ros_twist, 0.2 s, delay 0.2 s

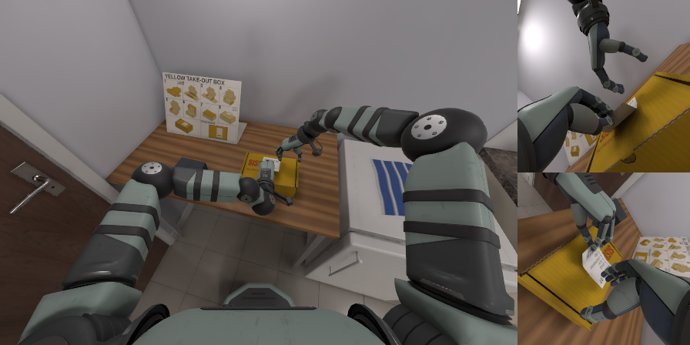R 599 -126 127, 1 -14 -99, 26 96 -13, 63, tips 13 1 105, 18 77 105, 3 78 105, -11 77 102. L 555 -42 113, 64 -5 -77, -77 7 -64, 0, tips 12 -35 104, 20 -42 105, 5 -44 104, -9 -36 47. Base. Head 0 52. Camera 130 -3 635, 62 0 -79, 0 -100 0

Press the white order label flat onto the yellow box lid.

right_twist: {linear: {x: 0.005, y: 0.020, z: -0.047}, angular: {x: 0.00, y: 0.00, z: 0.00}}
right_gripper: {position: 0.064}
right_thumb: {thumb_x: 0.000, thumb_y: 0.000, thumb_z: 0.000}
right_index: {index_x: 0.000, index_y: 0.000, index_z: 0.000}
right_middle: {middle_x: 0.000, middle_y: 0.000, middle_z: 0.000}
right_ring: {ring_x: 0.000, ring_y: 0.000, ring_z: 0.000}
left_twist: {linear: {x: 0.000, y: 0.000, z: 0.000}, angular: {x: 0.00, y: 0.00, z: 0.00}}
left_gripper: {position: 0.000}
left_thumb: {thumb_x: 0.000, thumb_y: 0.000, thumb_z: 0.000}
left_index: {index_x: 0.000, index_y: 0.000, index_z: 0.000}
left_middle: {middle_x: 0.000, middle_y: 0.000, middle_z: 0.000}
left_ring: {ring_x: 0.000, ring_y: 0.000, ring_z: 0.000}
cmd_vel: {linear: {x: 0.000, y: 0.000}, angular: {z: 0.00}}
head: {pan: 0.00, tilt: 0.00}
